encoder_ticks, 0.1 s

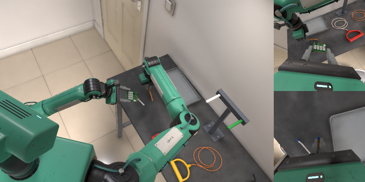R joints 63 32 -70 69 -113 86 0, 707 -254 39, 0 0 -100, 57 -82 0, 7. L joints 39 6 -55 105 -147 68 -15, 550 -167 161, 39 -68 -63, -92 -24 -31, 49. Torso joints 730. Camera -52 -297 1159, 54 8 -84, 21 -98 5
2770,2409,1251,2836,761,3031,2045,7,2495,2121,1421,3246,379,2822,1872,49,730

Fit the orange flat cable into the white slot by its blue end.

2788,2432,1268,2881,792,3070,2065,0,2495,2121,1421,3246,379,2822,1873,39,730
